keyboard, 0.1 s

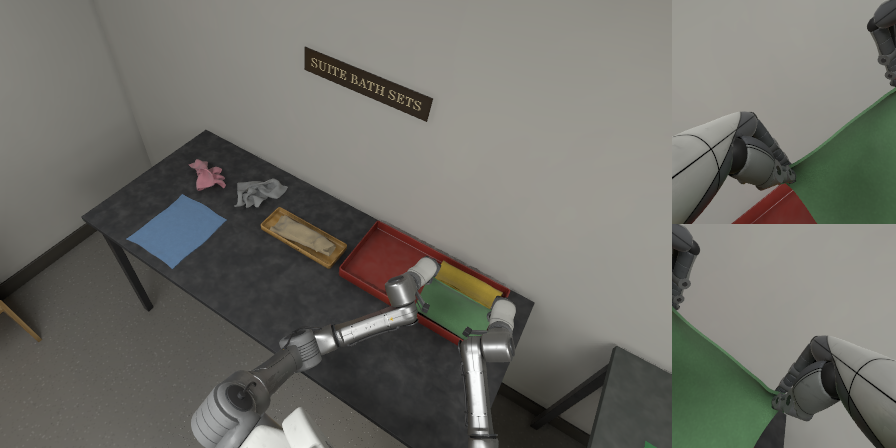R 579 1236 690, 22 87 44, 38 -49 78, 0, tips 17 40 135, 19 55 136, 7 49 68, -11 46 60. L 396 1236 814, 34 87 37, -58 50 -64, 0, tips 17 -43 136, 18 -58 136, 7 -49 68, -11 -47 60. Base. Camera 1433, 4 77 64, 100 -6 0

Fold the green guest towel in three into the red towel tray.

R> d4 f4 w6 L> d5 f4 w7
